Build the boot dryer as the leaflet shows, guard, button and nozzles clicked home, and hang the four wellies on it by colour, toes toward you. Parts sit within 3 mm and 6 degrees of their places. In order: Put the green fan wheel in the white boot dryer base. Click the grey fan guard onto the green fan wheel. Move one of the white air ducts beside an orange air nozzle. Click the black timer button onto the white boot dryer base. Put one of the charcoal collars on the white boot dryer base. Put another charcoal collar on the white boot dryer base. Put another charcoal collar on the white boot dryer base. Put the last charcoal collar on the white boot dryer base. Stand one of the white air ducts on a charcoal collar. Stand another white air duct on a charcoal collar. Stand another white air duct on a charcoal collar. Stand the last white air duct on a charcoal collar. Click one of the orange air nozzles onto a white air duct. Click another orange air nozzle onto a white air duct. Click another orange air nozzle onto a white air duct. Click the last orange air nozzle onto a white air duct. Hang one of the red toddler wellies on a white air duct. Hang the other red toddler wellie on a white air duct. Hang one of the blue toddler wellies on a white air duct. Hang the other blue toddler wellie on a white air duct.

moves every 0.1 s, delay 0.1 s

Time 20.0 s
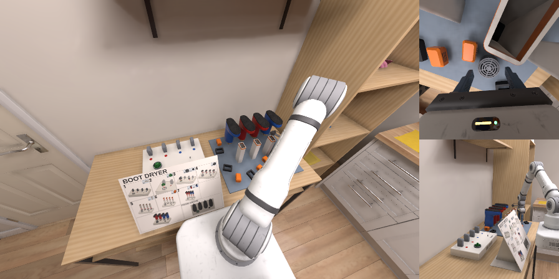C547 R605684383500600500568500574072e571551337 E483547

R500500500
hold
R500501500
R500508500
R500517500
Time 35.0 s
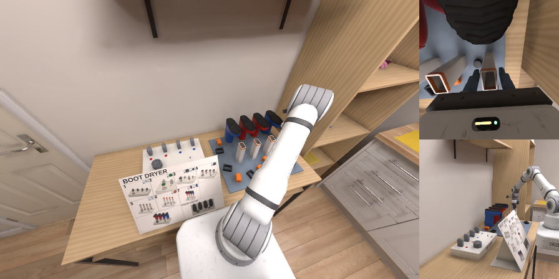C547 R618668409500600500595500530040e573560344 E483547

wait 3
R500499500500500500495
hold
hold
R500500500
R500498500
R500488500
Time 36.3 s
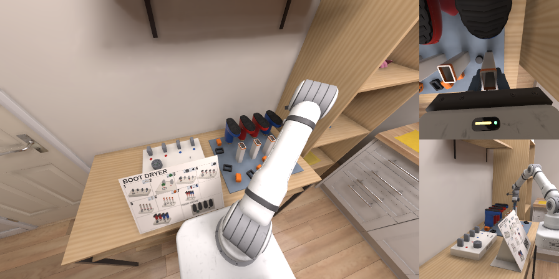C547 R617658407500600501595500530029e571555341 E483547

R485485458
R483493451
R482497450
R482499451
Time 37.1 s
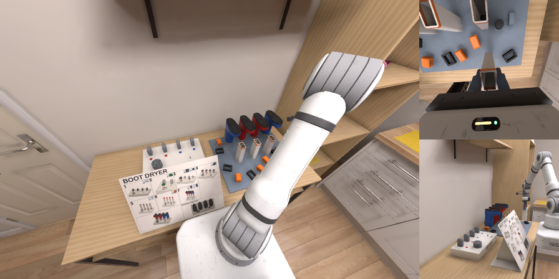C547 R605653372500600501595500530029e562532319 E483547

hold
hold
R500500501
hold
hold
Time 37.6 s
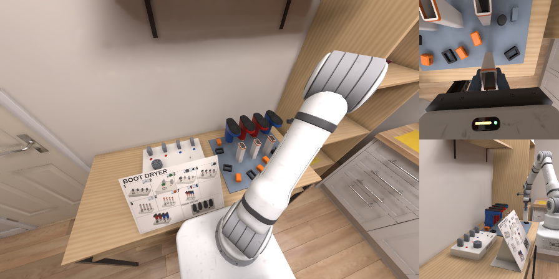C547 R604654370500600500595500530029e561531317 E483547

R500505500
R500510500
R500512500
R500510500
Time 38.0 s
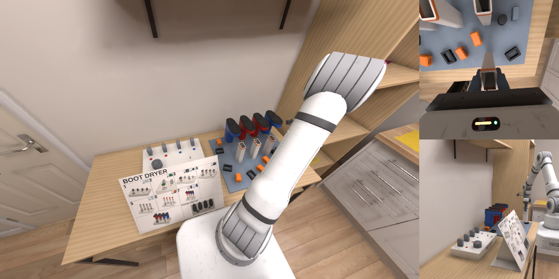C547 R604657370500600500595500530029e562532319 E483547

R500513499
R500516500
R500517500
R500515500
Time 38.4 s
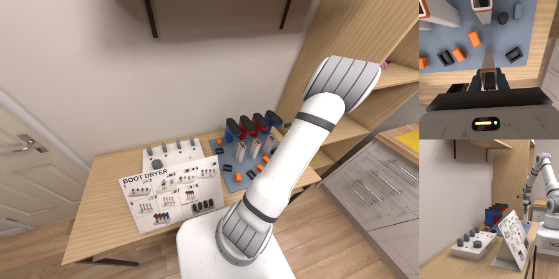C547 R604662370500600500595500530029e564535321 E483547

R500511500
R500507500
hold
hold
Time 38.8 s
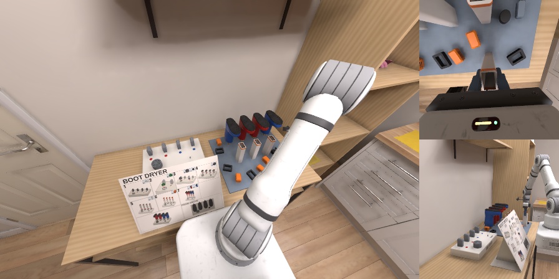C547 R604667370500600500595500530029e566537324 E483547

R500500500500500500512
hold
hold
hold
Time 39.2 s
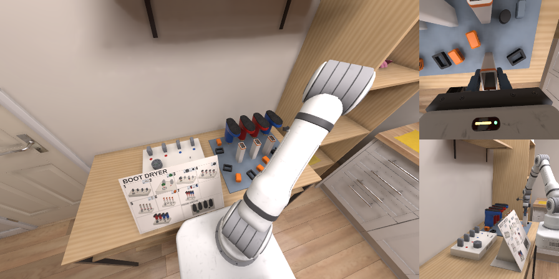C547 R604668370500600500595500530040e566537324 E483547

hold
hold
R500488500
R500475500
R500468502500498500500
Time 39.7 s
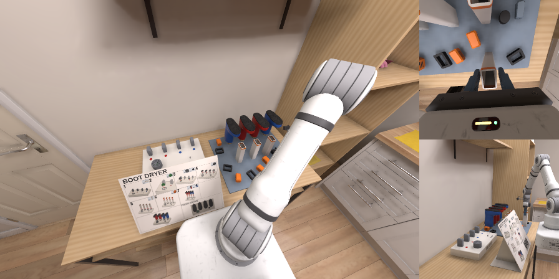C547 R604664370500600500595500530041e565537323 E483547

R501470506501496500500
R502479514502491501500
R503488521502486501500
R504495525502483501500
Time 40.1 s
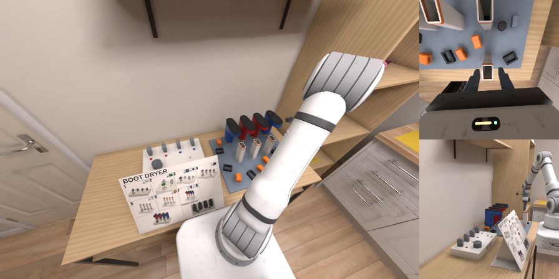C547 R605653374499600502592500539041e562532319 E483547

R503500527503482501500
R503506527503481502500
R503511527503481502500
R504518527503482502500
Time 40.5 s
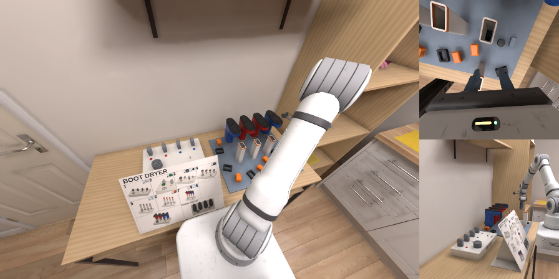C547 R606654386496600505578500562041e564536324 E483547

R503525527502482502500
R503533527502482502500
R503540526502482503500
R503545521502485502500
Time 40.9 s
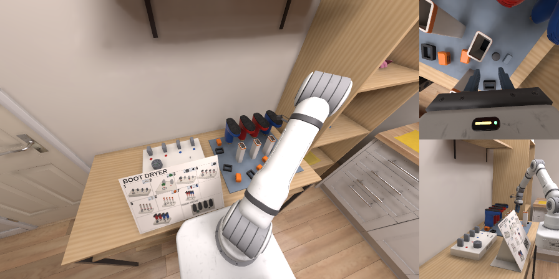C547 R608666397491599506559500581041e569547334 E483547

R502547516502489501500
R501539510502494501500
R501529504501497501500
R501515500
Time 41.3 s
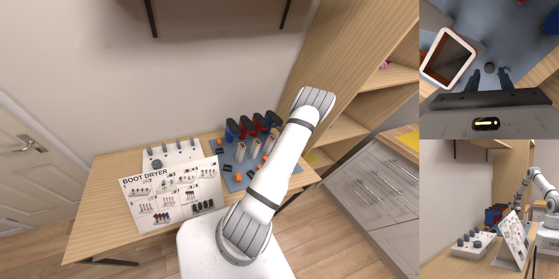C547 R608684403488599507547500588041e575561343 E483547

hold
hold
R500499500
hold
R500503500
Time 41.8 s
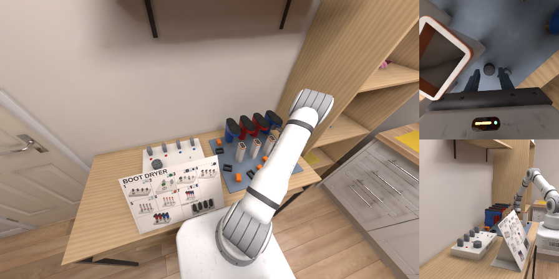C547 R608687403488599507546500589041e576564345 E483547

R500510500
R501515500
R501516500
R500511499
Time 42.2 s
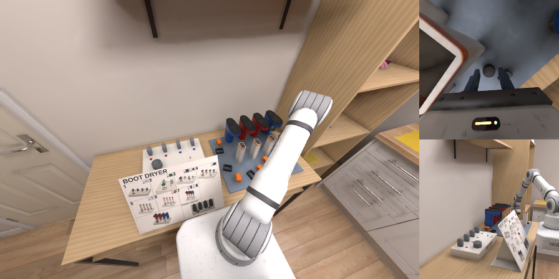C547 R608690403488599507546500589041e577566346 E483547

hold
R500501500
R500500500500500499476
hold
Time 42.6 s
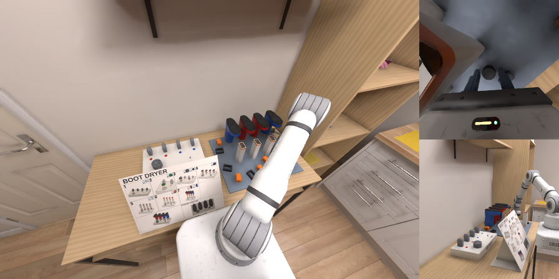C547 R609693403488599507546500589041e578568346 E483547

hold
R500500500
hold
hold
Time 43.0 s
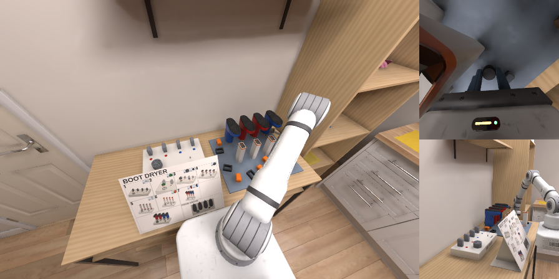C547 R609693403488599507546499589031e578568346 E483547

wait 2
R501487500
R502473501499500500500
R506458502497500498500
R507450502496499497500
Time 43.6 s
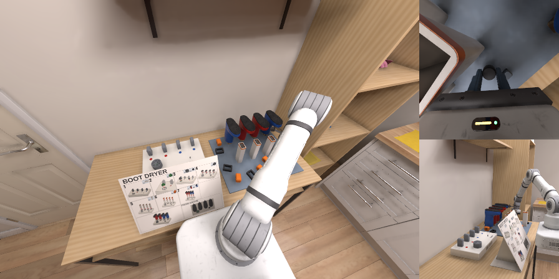C547 R609688403489599506546500589031e577565345 E483547

R505445501497498497500
R500444500499498498500
R492445498
R483449497501499499500
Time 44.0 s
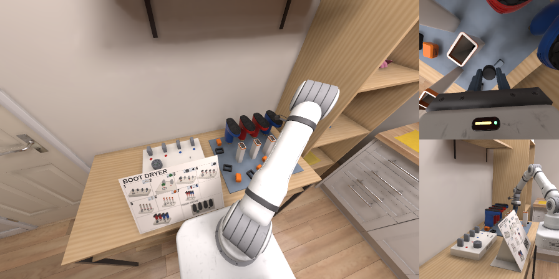C547 R611666404492600502544501590031e571554340 E483547

R471456495501501499500
R460465493500504499500
R452474492499506500500
R449481492499507500500
